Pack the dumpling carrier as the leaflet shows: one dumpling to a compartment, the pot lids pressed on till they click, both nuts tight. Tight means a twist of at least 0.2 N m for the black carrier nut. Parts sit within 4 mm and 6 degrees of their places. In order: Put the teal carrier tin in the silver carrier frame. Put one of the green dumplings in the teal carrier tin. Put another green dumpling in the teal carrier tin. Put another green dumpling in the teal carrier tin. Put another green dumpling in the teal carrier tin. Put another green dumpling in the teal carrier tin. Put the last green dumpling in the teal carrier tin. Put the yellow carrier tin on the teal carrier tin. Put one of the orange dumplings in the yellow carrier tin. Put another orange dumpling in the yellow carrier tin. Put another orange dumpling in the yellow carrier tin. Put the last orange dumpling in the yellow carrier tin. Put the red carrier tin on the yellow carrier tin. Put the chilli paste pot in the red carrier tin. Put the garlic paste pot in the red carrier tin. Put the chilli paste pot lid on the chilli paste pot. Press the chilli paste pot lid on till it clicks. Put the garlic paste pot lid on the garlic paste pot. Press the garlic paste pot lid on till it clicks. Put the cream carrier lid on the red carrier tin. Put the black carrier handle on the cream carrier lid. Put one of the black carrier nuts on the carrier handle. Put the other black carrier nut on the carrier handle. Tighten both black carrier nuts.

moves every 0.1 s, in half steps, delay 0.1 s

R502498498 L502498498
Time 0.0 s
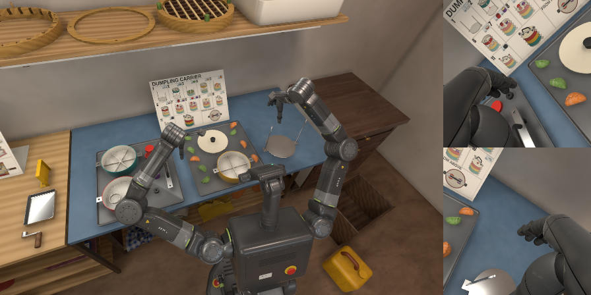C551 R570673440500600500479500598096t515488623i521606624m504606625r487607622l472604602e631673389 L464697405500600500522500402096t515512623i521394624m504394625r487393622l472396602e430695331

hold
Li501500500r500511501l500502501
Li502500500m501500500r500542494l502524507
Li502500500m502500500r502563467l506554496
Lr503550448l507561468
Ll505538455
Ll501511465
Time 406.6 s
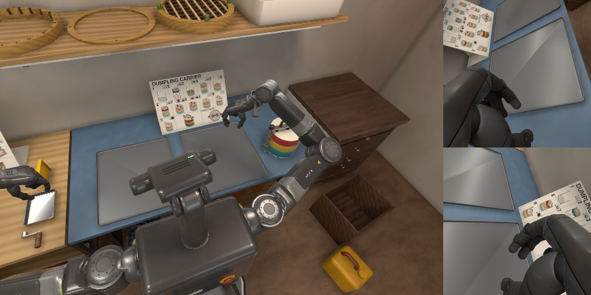C551 R522674420500600500404500529034t515522624i524571625m506571625r490540566l479539560e601659373 L355680336500600500424500434019t515477624i515430625m506456574r490460566l478460559e357664258

B501493499
B501484499
B502475498
B502466498
B503459496
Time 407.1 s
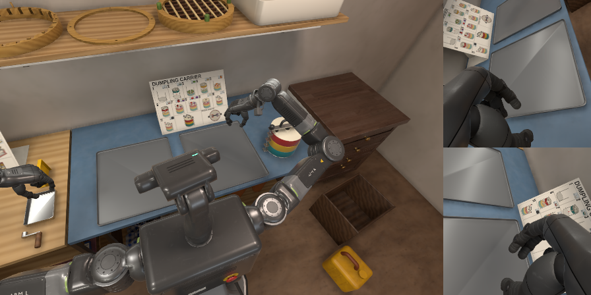C551 R526674422500600501404500529034t515522624i524571625m506571625r490540566l479539560e606659375 L359680339500600500424500435019t515477624i515430625m506456574r490460566l478460559e362664261

B504452496
B504446496
B504440496
B505435495
R506500500 B505433494
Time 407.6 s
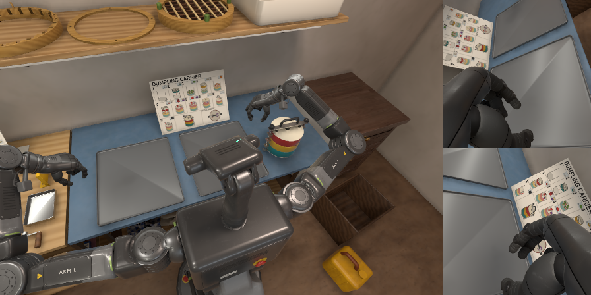C551 R552674432500600500405500531034t515522624i524571625m506571625r490540566l479539560e631659384 L383680352500600500423500436019t515477624i515430625m506456574r490460566l478460559e385664274

B505430494
B505427494
B506428495
B505429495
B505430494
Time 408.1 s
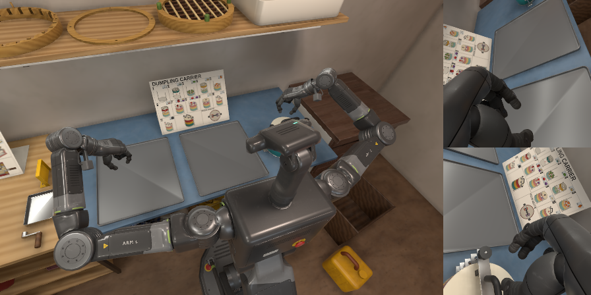C551 R588675447500600500405500533034t515522624i524571625m506571625r490540566l479539560e665659397 L418680369500600500422500437019t515477624i515430625m506456574r490460566l478460559e418664291

B505433494
B505437495
B504442496
B504448496
B503454496
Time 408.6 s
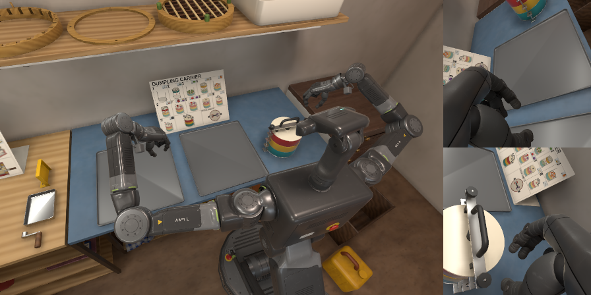C551 R622675460500600500406500534034t515522624i524571625m506571625r490540566l479539560e698659408 L451679385500600500421500439019t515477624i515430625m506456574r490460566l478460559e448664307

B503462497
B502470498
B502478498
B501487499
hold
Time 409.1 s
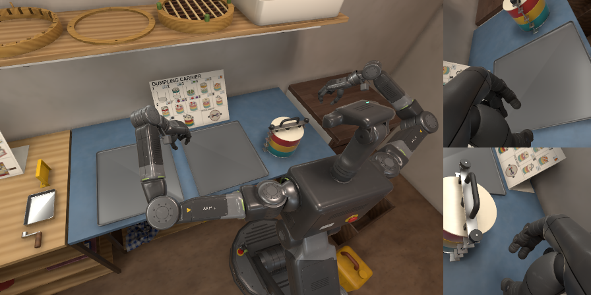C551 R641675466500600500406500535034t515522624i524571625m506571625r490540566l479539560e716659414 L469679394500600500420500440019t515477624i515430625m506456574r490460566l478460559e465664315

hold
hold
hold
hold
hold
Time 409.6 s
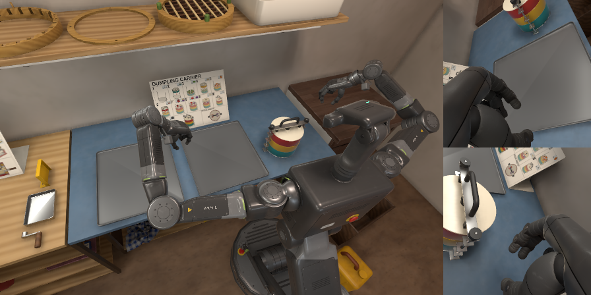C551 R641674466500600501406500535034t515522624i524571625m506571625r490540566l479539560e717659414 L469680394500600500420500440019t515477624i515430625m506456574r490460566l478460559e466664316

hold
hold
hold
Lt500502501i500497502m500500502
Lt500511502i502489502m499498515
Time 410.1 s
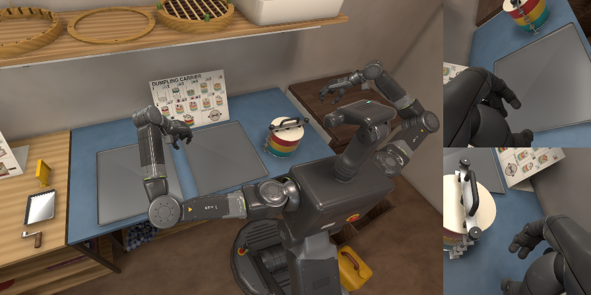C551 R641675466500600500406500535034t515522624i524571625m506571625r490540566l479539560e717659414 L469680394500600500420500440019t515477624i515430625m506456574r490460566l478460559e466664316

Lt500523501i505475501m498481539
Lt500529499i505474499m497452546
Lt500525497i506478497m501442532
Li505488497m502461510
Lm502480500
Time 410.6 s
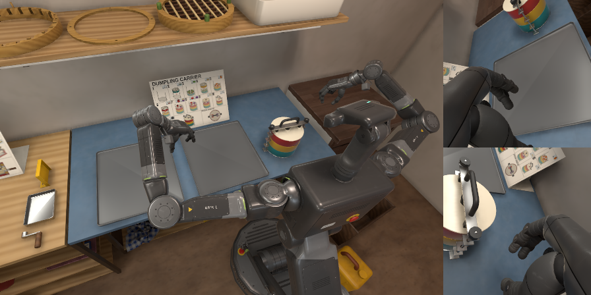C551 R641675466500600500406500535034t515522624i524571625m506571625r490540566l479539560e717659414 L469680394500600500420500440085t515507625i521400626m504414625r490460566l478460559e466664316

hold
Rt500499500i500501500m500501500 L502498500t500499500i500502501m500502500
R484510493500482500500 L523500510500488500500t500494501i500511501m500511500
R463524485500458500500 L554502524500470500500t500488501i500516501m500513500
R436540475500432500500 L589506541500450500500t500485501m500513500
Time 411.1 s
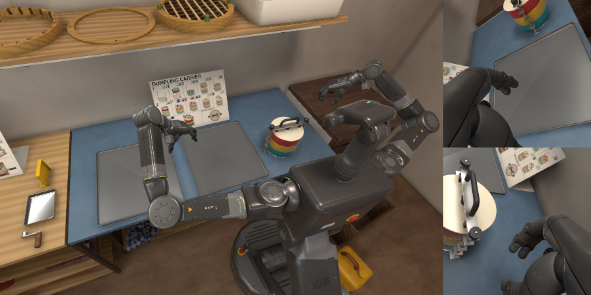C551 R640675466500600500405500532035t514522624i524572625m506572625r490540566l479539560e717659414 L470680394500600500422500438096t515510623i524398625m506400625r490460566l478460559e467664316

R420550470500414500500 L612506554500436500500t500487500i500511500m500513500
R420550468500416500500 L626508559500428500500t500488500i500512500m500512500
R434542475500430500500e444512548 L628508560502426500500t500487500i500512500m500512500
R459524483500456500500 L628508560502428500500t500487500i500512500m500511500
R483512491498478500500 L630506560502428500500t500490500i500505500m500505500e495492620
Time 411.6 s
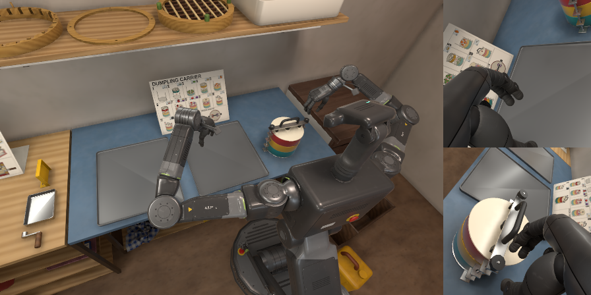C551 R623686459500600501404500471036t514521624i524572625m506572625r490540566l479539560e704662427 L496682407499600499463499407054t515489624i524420625m506421625r490460566l478460559e466664317

R498500498 L630506560502426498500t500497500i500504500m500503500
L634506560502424498500t500498500
L634508560502424498500i500502500
L634506562502424500500i500502500m500502500r500499498l500500499e587442705
L634506562500422500500i500501500m501500500r499500500l500501500e617406685
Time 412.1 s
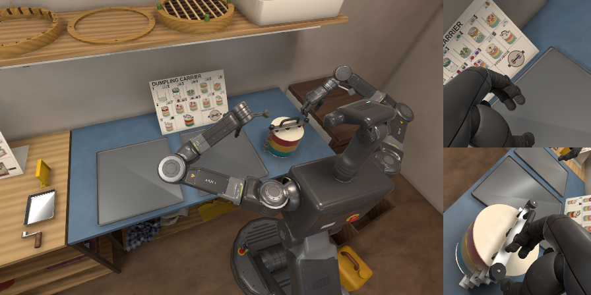C551 R621687458500600500408500462036t514521624i524572625m506572625r490540566l479539560e701662429 L527684422500600499524499403038t515480624i524428625m506427625r490460566l478460559e470661356

L632506560500424500500t500499500i500499500e643380651
L632506558500424500500i500499500e666376622
L630510556500424500500r500500501e685386596
L618506553502430500500m499500500e682408567
L597504543502444500500e657436542
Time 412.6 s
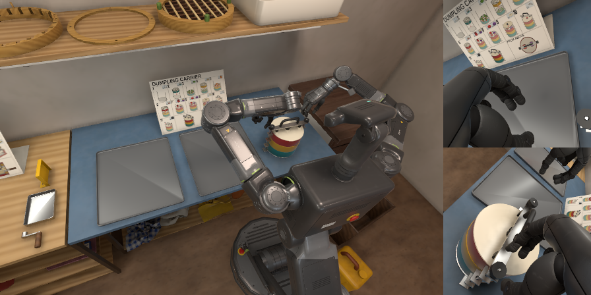C551 R621688458500600499407500462036t514521624i524572625m506572625r490540566l479539560e701662429 L559687437500600499577499437037t515479624i524428625m507427625r490460566l478461559e506635392

L562502527502462500500e607464520
L527500510e552484508
hold
hold
hold
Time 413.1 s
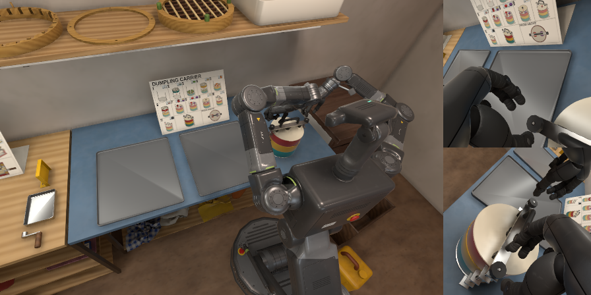C551 R621687458500600500407500462036t514521624i524572625m506572625r490540566l479539560e701662429 L574687444499600500592501462037t515479624i524428625m506427625r490460566l478461559e529626398

hold
L502498498
hold
R498496496
hold
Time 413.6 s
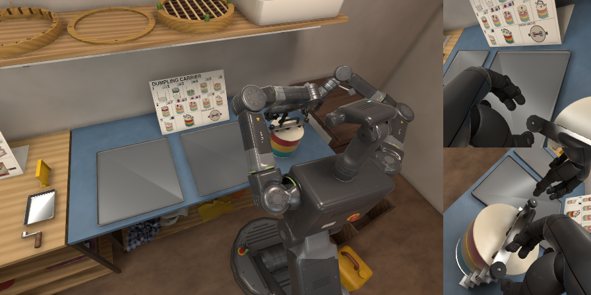C551 R621688458500600499407500462036t514521624i524572625m506572625r490540566l479539560e701662429 L574688444500600500592500461037t515479624i524428625m506427625r490460566l478461559e529626398

hold
hold
R500506496502468500500t501502500i500498500m500498500 L498510498t500498500i500502500m500502500e506492496
R500514496502434500500t501504500m500499500l500500499 L496522498t500497500i500501500m500501500r500500499l501499500e510488495
R496520498500412500500t500502500l501500500 L496530496t500498500i500502500m500501500r500499500e510494499
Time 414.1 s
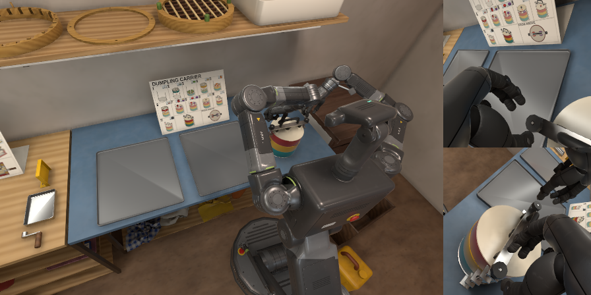C551 R621688458500600500413500450034t515522624i524571625m506571625r490540566l479539560e701662429 L574689444500600500592500461035t515478624i524429625m506428625r490460566l478461559e529625398

R496520500500410500500t500503500i500498500m500499500 L496530498t500497500m500501500r500500499
R496524498500406500500t500499500i500499500 L498528496r500500498l500500499
R498526496500412500500i500501500e438492528 L498524496t500501500r500500501l500501500
R498528496500438498500i500501500e461478515 L498518496t500501500r500500501
R500526496500468498500e481476507 L498514496l500500501
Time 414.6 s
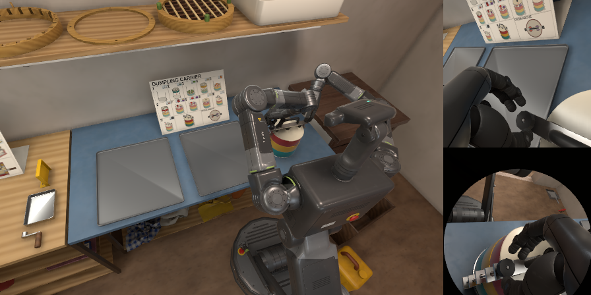C551 R621695458499600499470499404031t515524624i524570625m506570625r490540566l479539560e684665438 L573696444500600500592500461032t515476624i524430625m506429625r490460565l479461559e530626399

R500518496e498490500 L500508496
hold
R498500498502500500500
hold
hold
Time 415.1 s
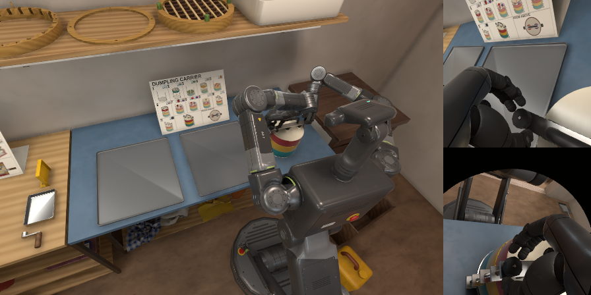C551 R621698458500600500478500402032t515523624i524571625m506570625r490540566l479539560e683661439 L574698444500600500592500461032t515476624i524430625m506429625r490460566l478461560e530627399

hold
hold
R496496496 L498496496
hold
hold
R498498498 L498498496
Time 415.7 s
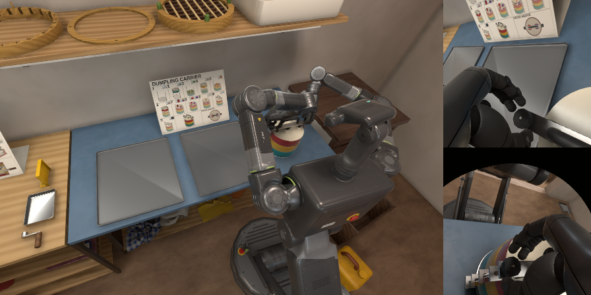C551 R621698458500600500478500402032t515523624i524571625m506570625r490540566l479539560e682661439 L573698443500600500592500461032t515476624i524430625m506429625r490460566l478461560e530627399

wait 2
R500498498500502500500t500505500i500494500m500496500 L498498498t500495500i500505500m500505500
R500498498500504500500t500510500i500490500m500491500 L498498498500504500500m500510500
R500498498500510500500t500504500i500498500m500499500 L498498498500508500500t500495500i500505500m500504500
R498498496500514500500t500499500i500499500m501500500 L498498498500514500500t500496500i500505500m500505500
R498498496500524500500t500504499i499496499m500499500 L498498498500524498500t500500499i500503500m500501500
